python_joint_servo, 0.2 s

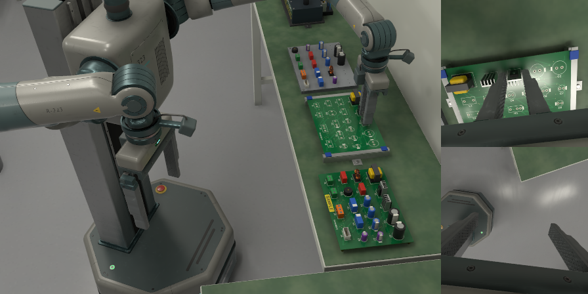R joints 7 123 10 116 128 -90 27, 386 -463 266, 0 0 -100, 0 -100 0, 128. L joints 100 26 -100 80 -81 86 -101, 697 152 50, 0 0 -100, 45 -90 0, 29. Torso joints 599. Base. Camera 805 -1031 1039, -32 65 -69, 93 37 -7
right.servo_j([0.126, 2.152, 0.182, 2.033, 2.227, -1.571, 0.479])
right.gripper.move(0.128)
left.servo_j([1.741, 0.462, -1.738, 1.396, -1.405, 1.505, -1.764])
left.gripper.move(0.029)
torso.move(0.599)
base.move(0.000, 0.000, 0.000)

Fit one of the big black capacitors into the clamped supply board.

left.servo_j([1.757, 0.461, -1.730, 1.392, -1.393, 1.523, -1.766])
